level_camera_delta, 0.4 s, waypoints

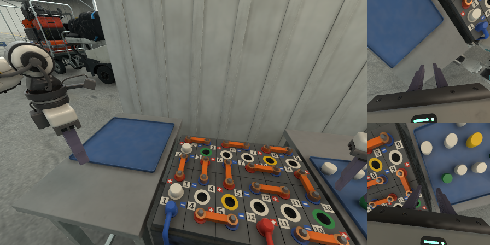R 475 385 243, 0 100 0, 80 0 -60, 50. L -296 312 306, 0 100 0, 73 0 -68, 30. Base. Camera 463, 0 54 84, 100 0 0

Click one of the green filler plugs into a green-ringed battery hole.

R570500496500507499500 L500500500500500500500 B500500500
